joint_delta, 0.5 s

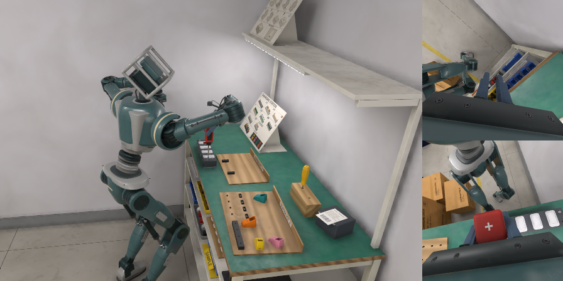R joints 126 44 -122 106 -32 85 77, 335 -150 222, -50 29 -82, 49 87 0, 42. L joints 134 82 -120 130 -77 97 -45, 318 329 181, 0 0 -100, 100 -3 0, 16. Torso joints 339. Base. Camera -826 -1495 997, 60 68 -42, 76 -64 5

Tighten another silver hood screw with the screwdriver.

R498500496506496495502490 L500499500499501500500500 B500500500
